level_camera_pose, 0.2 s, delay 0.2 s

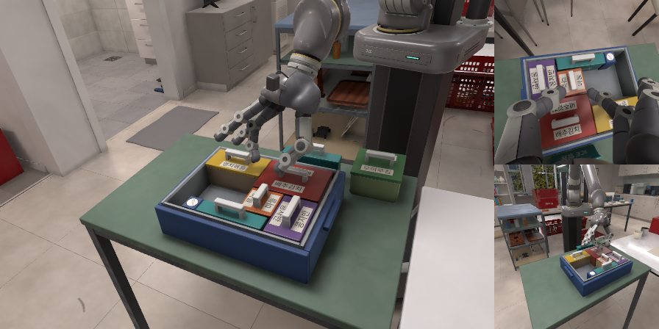R 11 375 573, -42 83 -36, -75 -9 65, 38, tips 0 -31 176, 30 112 167, 0 29 178, -30 109 169. Camera 1287, -5 56 83, 100 9 0
R503594393458583464425491565038t500500500i500500500m500500500r500500500

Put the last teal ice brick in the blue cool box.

R509589402450584477446490584046t500496500i500510492m500504500r500515489
